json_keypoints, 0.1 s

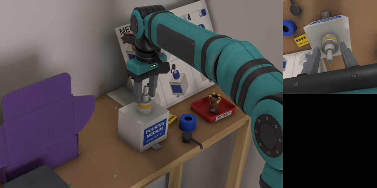R 627 -305 951, 0 1 -100, 17 99 1, 44. Camera 20 561 1639, 49 -68 -54, -79 -61 5
{"arm": {"points": [627.8, -306.2, 1070.6, 622.0, -337.1, 950.5, 632.8, -273.9, 950.8]}}

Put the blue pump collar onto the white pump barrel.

{"arm": {"points": [626.8, -305.9, 1078.9, 621.4, -337.3, 958.9, 632.2, -274.1, 959.0]}}
